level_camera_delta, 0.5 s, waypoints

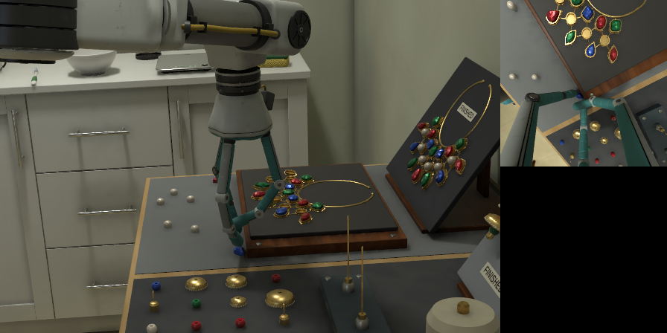R -25 456 1062, 0 100 0, 55 0 -83, 28, tips 0 -22 199, -14 -8 181, -19 11 199. Base. Camera 489, -1 32 95, 100 4 0

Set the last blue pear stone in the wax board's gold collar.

R501521500500500500509t500500500i489493489m500500500
